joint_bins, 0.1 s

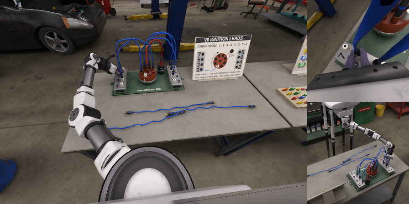R joints -48 74 66 52 -99 -69 55, 962 153 100, 48 -55 -69, -76 -65 0, 15. Torso joints 688. Base. Head -6 52. Camera 243 -8 612, 61 -6 -79, -11 -99 0

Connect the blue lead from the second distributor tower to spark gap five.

128 128 128 127 128 128 129 1 128 128 128 128 128 128
